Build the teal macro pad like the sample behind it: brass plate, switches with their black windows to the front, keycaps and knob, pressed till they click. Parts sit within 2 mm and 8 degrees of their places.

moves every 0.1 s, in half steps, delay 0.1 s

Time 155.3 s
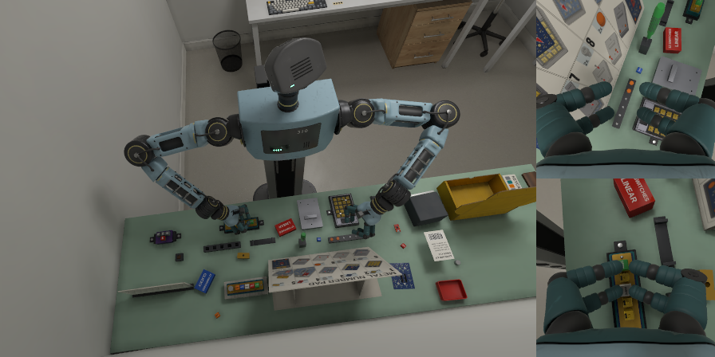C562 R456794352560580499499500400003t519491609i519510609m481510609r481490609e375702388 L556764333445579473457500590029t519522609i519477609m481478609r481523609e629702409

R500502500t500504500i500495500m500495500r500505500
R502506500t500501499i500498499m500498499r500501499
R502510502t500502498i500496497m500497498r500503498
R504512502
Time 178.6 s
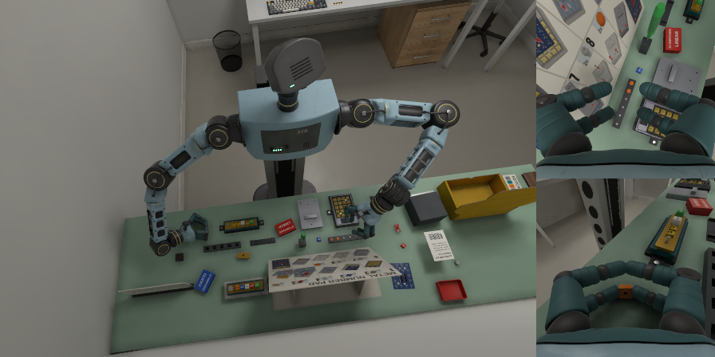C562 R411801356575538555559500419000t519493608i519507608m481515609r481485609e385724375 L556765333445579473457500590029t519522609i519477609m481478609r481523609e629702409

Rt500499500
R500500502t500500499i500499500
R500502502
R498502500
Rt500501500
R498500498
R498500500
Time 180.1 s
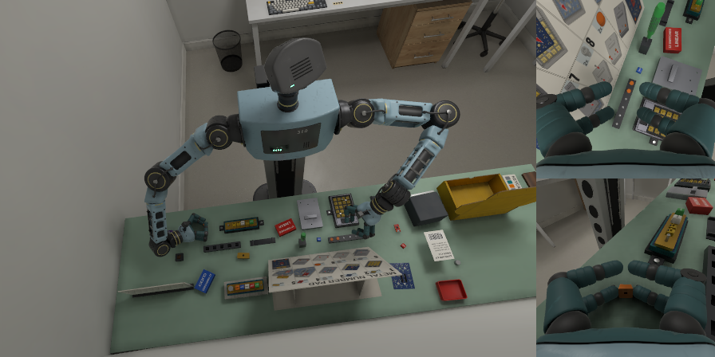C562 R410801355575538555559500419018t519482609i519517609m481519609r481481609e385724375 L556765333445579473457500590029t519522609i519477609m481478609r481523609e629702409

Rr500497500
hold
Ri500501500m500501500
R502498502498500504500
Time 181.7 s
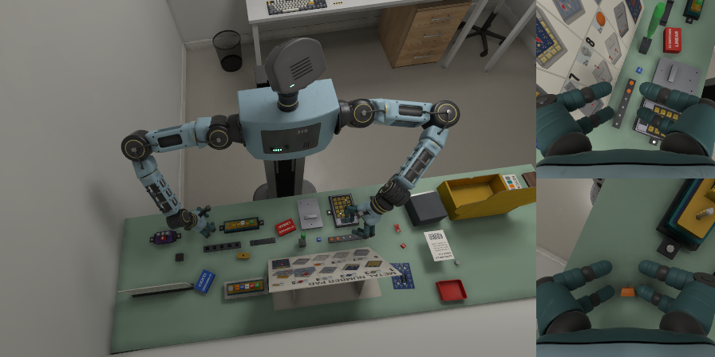C562 R411806356518597515559501419028t519478609i519522609m481522609r481478609e375696391 L556765333445579473457500590029t519522609i519477609m481478609r481523609e629702408

R502508498473500531500
R500506500481500521500
R500504500
R500502500496500506500
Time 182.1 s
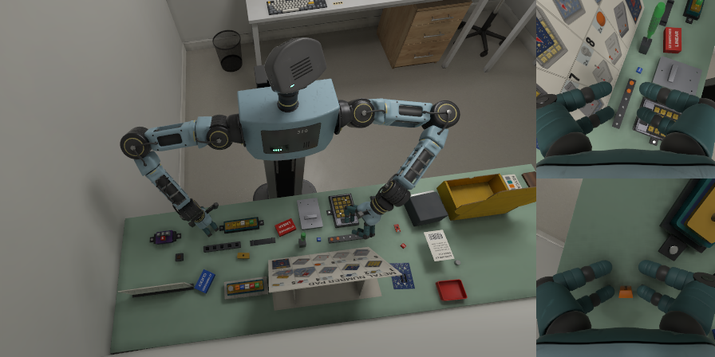C562 R410807355508600505559500419028t519478609i519522609m481522609r481478609e375695392 L556765333445579473457500590029t519522609i519477609m481478609r481523609e629702408

hold
hold
hold
Rt500505500i500495500m500495500r500505500
hold
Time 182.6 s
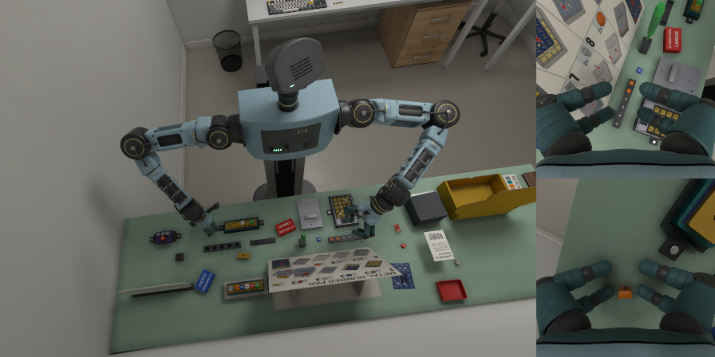C562 R410808355506600505559500419023t519480609i519520609m481520609r481480609e375695391 L556765333445579473457500590029t519522609i519477609m481478609r481523609e629702408

Rt500505500i500495500m500495500r500505500
Rt500505500i500495500m500495500r500505500
Rt500505500i500495500m500495500r500505500
Rt500505500i500495500m500495500r500505500
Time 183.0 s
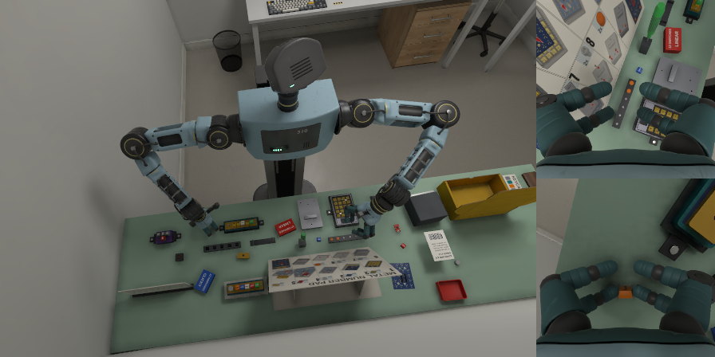C562 R410808355506600505559500419013t519486609i519515609m481515609r481485609e375695391 L556765333445579473457500590029t519522609i519477609m481478609r481523609e629702408

Rt500505500i500495500m500500499r500499500
Rt500505500i500495500m500500499r500499500
Rt500505500i500495500
Rt500505500i500495500
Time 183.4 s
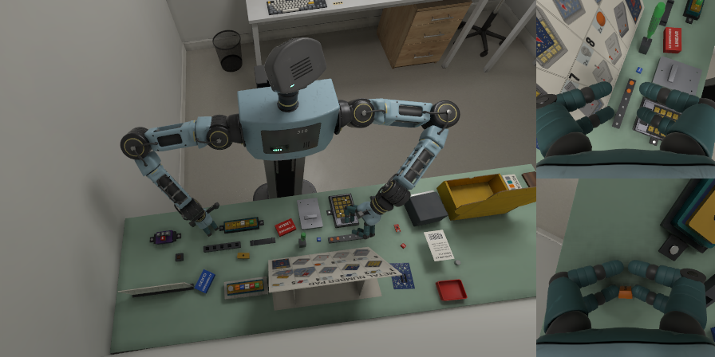C562 R410807355506600505559500419000t519493609i519508609m481515609r481484610e375695391 L556765333445579473457500590029t519522609i519477609m481478609r481523609e629702408

Rt500504500i500495500
Rt500501498i500499498m500497498r500503498
Rt500500498i500499498
hold
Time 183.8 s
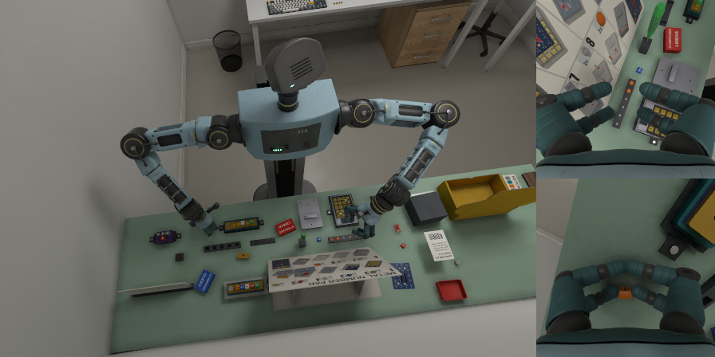C562 R410808355506600505559500419000t519493608i519507609m481514609r481485609e375695391 L556765333445579473457500590029t519522609i519477609m481478609r481523609e629702408

hold
Rm500498499
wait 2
R500496502502500496500
R500492504506500492500
R500488504513500482500
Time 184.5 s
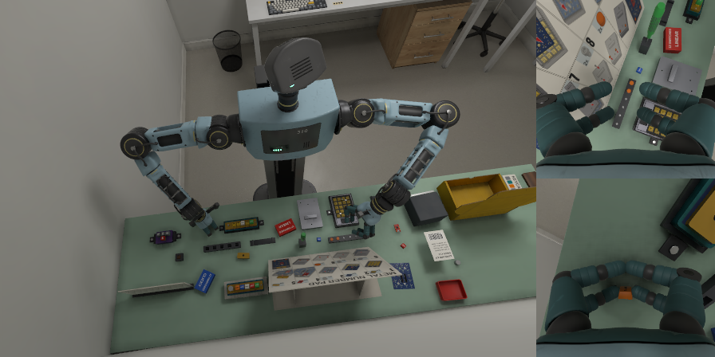C562 R410807355508599506559500419000t519493608i519507608m481514609r481485609e375695392 L556765333445579473457500590029t519522609i519477609m481478609r481523609e629702408

R502486504521500471500
R502486502532500457500
R502486500540500445500
R502484498544502436500
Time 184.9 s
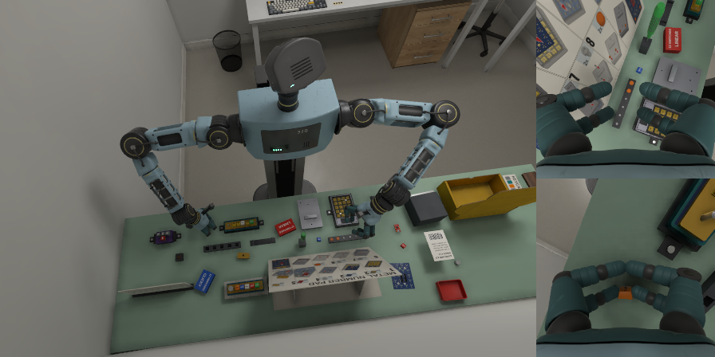C562 R411805356531592525559502420000t519493608i519507608m481514609r481485609e375696391 L556765333445579473457500590029t519522609i519477609m481478609r481523609e629702408

R502484498547502430500
R502484496547502430500
R500484496547500432500
R500488494542500438500
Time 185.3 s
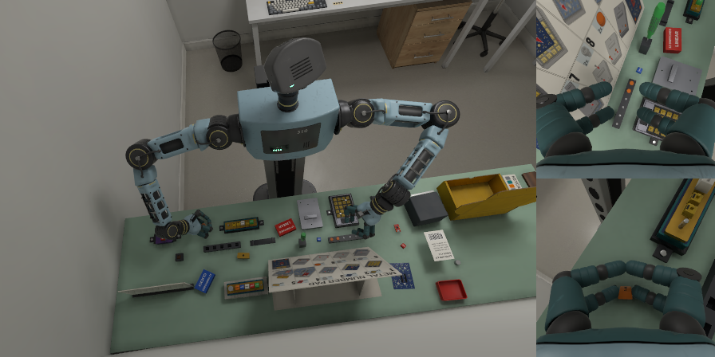C562 R411802356558569543559501419000t519493608i519507608m481514609r481485609e377708384 L556765333445579473457500590029t519522609i519477609m481478609r481523609e629702409

R500492496536500445500
R500496498528500459500e540574453
R500500502521500471500
R500502502
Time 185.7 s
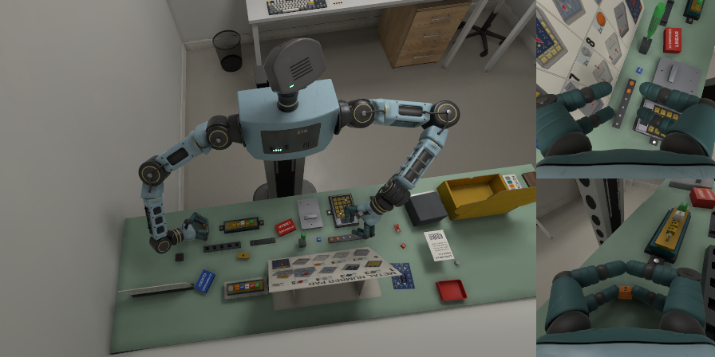C562 R411801356574541554559500419000t519493608i519507608m481514609r481485609e383721377 L556765333445579473457500590029t519522609i519477609m481478609r481523609e629702409

R500502502506500492500
hold
hold
hold
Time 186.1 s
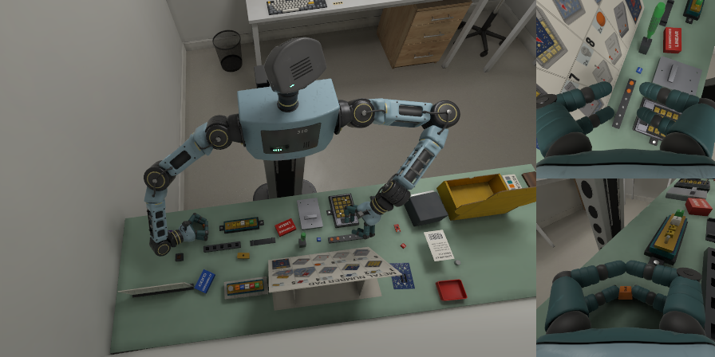C562 R411801356575538554559500419000t519493608i519507608m481514609r481485609e385724375 L556765333445579473457500590029t519522609i519477609m481478609r481523609e629702409

hold
Rt500499500i500501499m500499499
Rt500493501i500506500m500502500r500498500
Rt500487501i500512501m500506501r500495501
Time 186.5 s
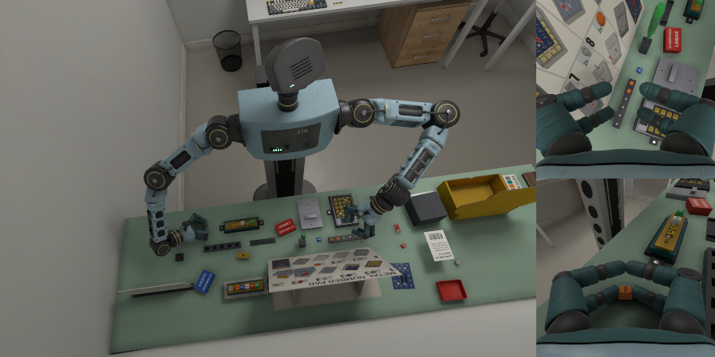C562 R411801356575538554559500419004t519489609i519510608m481516609r481484609e385724375 L556765333445579473457500590029t519522609i519477609m481478609r481523609e629702409

Rt500487500i500513501m500507500r500494500
hold
Rt500496500m500503500r500497500
hold
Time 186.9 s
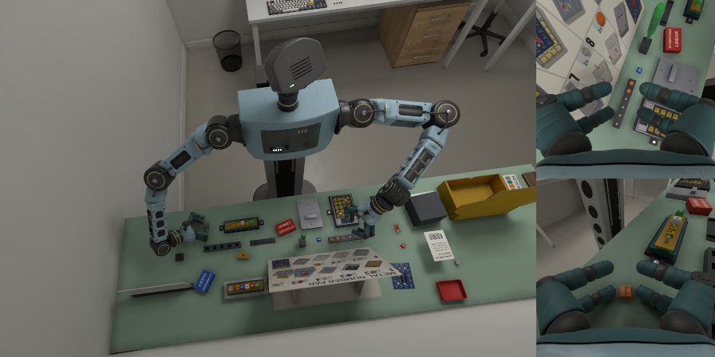C562 R411801356575538554559500419026t519479609i519521609m481521609r481479609e385724375 L556765333445579473457500590029t519522609i519477609m481478609r481523609e629702409

hold
R502500502498500504500
R502500502494500508500
R502498504487500518500
R502496504479500529500
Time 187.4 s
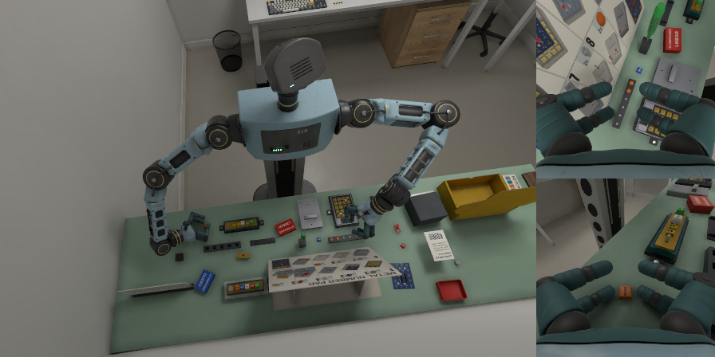C562 R411801356573542553559500419027t519478609i519522609m481522609r481479609e383721376 L556765333445579473457500590029t519522609i519477609m481478609r481523609e629702409

R502496504470500541500
R504496504462500553500
R504496504458500556500
R504496504458500556500
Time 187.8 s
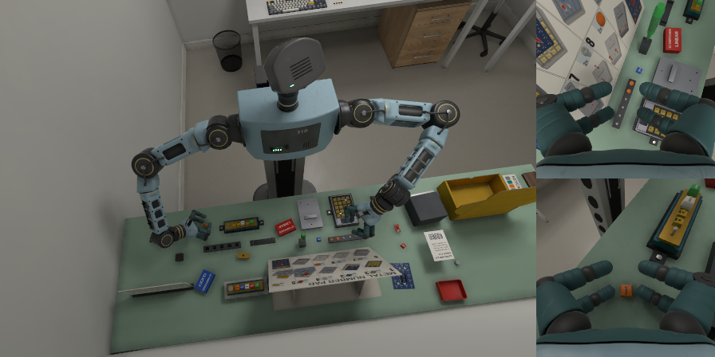C562 R411802356555573541559501419027t519478609i519522609m481522609r481479609e377708384 L556765333445579474457500590029t519522609i519477609m481478609r481523609e629702409

R504496502464500545500
R504496500477500527500
hold
hold
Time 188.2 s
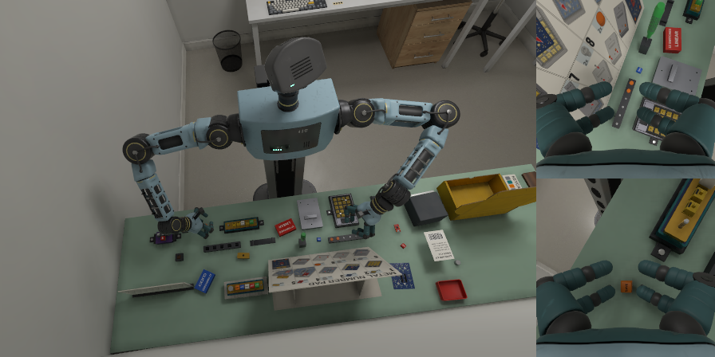C562 R411802356542585531559500419027t519478609i519522609m481522609r481479609e375699389 L556765333445579473457500590029t519522609i519477609m481478609r481523609e629702408

hold
hold
R498496500500476500500
R496494496500452500500
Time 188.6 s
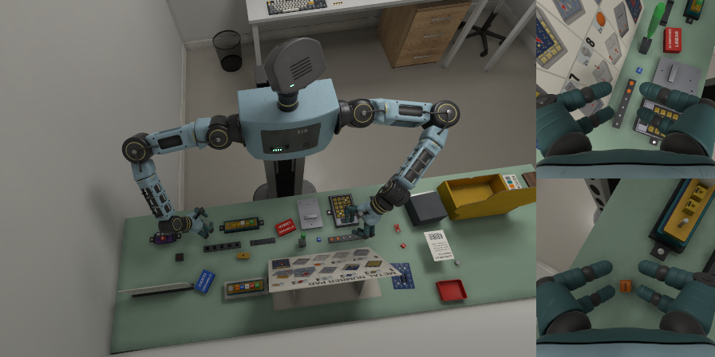C562 R411802356540585533564500423027t519478609i519522609m481522609r481479609e375699389 L556765333445579473457500590029t519522609i519477609m481478609r481523609e629702408

R494492492500432500500
R494492492500426500500
R494492492500422502500
R494492494500422502500
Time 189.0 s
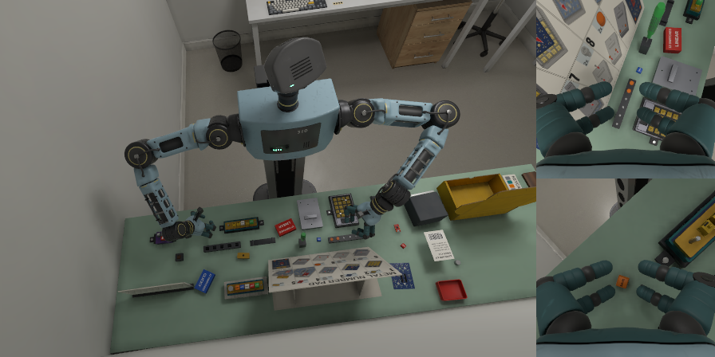C562 R410801354526585545587500450027t519478609i519522609m481522609r481479609e376704385 L556765333445579473457500590029t519522609i519477609m481478609r481523609e629702408

R494494494500422502500
R496494494500422502500
R496494494500422502500
R498494496500422502500
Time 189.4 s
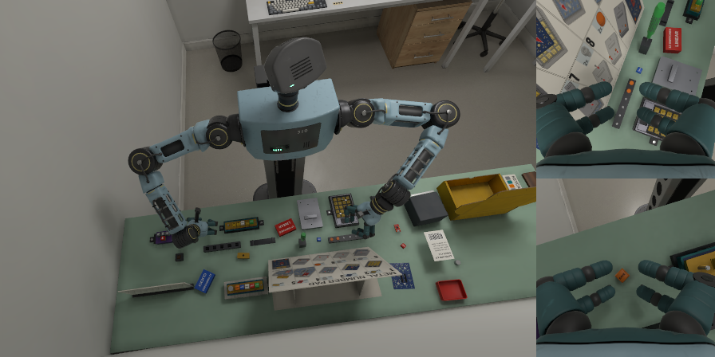C562 R408800353501585552600500498027t519478609i519522609m481522609r481479609e378709381 L556765333445579473457500590029t519522609i519477609m481478609r481523609e629702409

R496494498500424500500
R498494498500424500500
R496494498500422500500
R498496498500422502500
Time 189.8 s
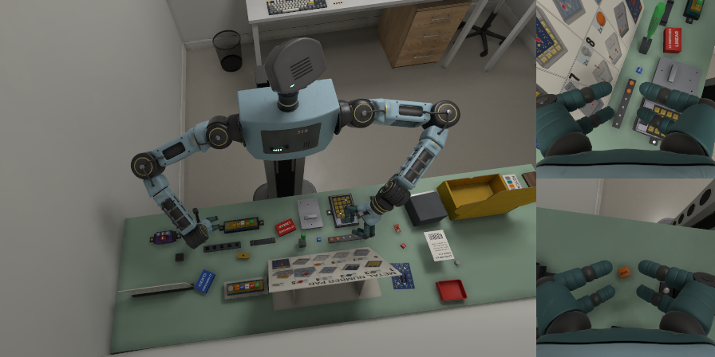C562 R407799353479585547591500541027t519478609i519522609m481522609r481479609e379712379 L556765333445579473457500590029t519522609i519477609m481478609r481523609e629702409

R496496498500422502500
R496496498500424502500
R496494500500424500500
R496494500500422500500
